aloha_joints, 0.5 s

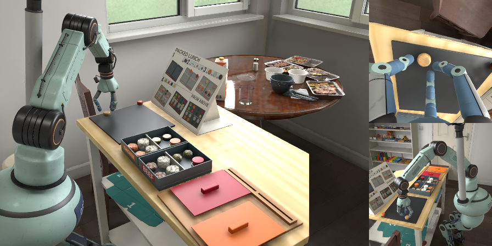R joints -72 44 80 -12 53 74, 161 566 46, 0 1 -100, 100 9 0, 33, tips 0 -47 147, 12 7 146, -12 7 147. Torso joints 205. Base. Camera 196 -1033 752, 18 88 -45, 98 -20 0
[-1.254, 0.762, 1.400, -0.216, 0.929, 1.284, 0.23, 0.000, -0.047, 0.147, 0.012, 0.007, 0.146, -0.012, 0.007, 0.147, 0.205, 0.000, 0.000, 0.000]

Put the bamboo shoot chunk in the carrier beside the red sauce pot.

[-1.246, 0.789, 1.414, -0.217, 0.879, 1.283, 0.23, 0.000, -0.046, 0.147, 0.012, 0.007, 0.146, -0.012, 0.007, 0.146, 0.205, 0.000, 0.000, 0.000]
